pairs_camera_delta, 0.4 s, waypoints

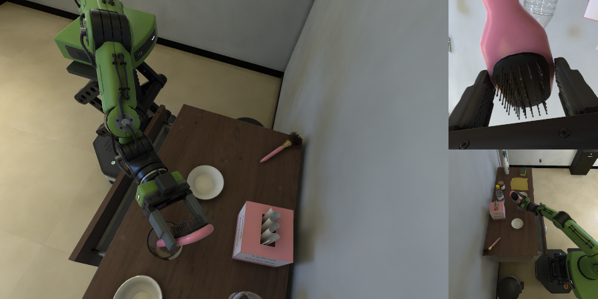R -71 158 437, 60 70 -39, 72 -25 65, 67. Camera 842, 11 -52 -85

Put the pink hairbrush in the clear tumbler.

position x=-2 y=+8 z=+13 rotation rx=-0.1 ry=+0.0 rz=+0.1 grip=-10
